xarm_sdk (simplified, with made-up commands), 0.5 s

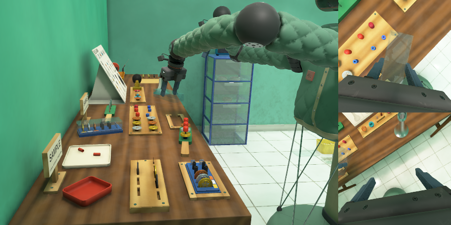R 515 -427 242, 32 -13 -94, -38 -92 0, 110. L 743 -194 91, 15 -27 -95, -88 -48 0, 56. Base. Camera 962 1151 383, -16 -95 -27, -99 16 2
right.set_servo_cartesian([514.5, -426.9, 242.2, -179.8, -20.1, -22.4])
right.set_gripper_position(850)
left.set_servo_cartesian([742.6, -194.5, 91.5, -179.9, -18.3, -61.3])
left.set_gripper_position(435)
base.move(0.0, 0.0, 0.0)

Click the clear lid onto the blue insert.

right.set_servo_cartesian([514.8, -427.1, 242.4, -179.8, -20.1, -22.4])
left.set_servo_cartesian([743.5, -39.7, 94.7, -180.2, -18.1, -25.7])
left.set_gripper_position(421)
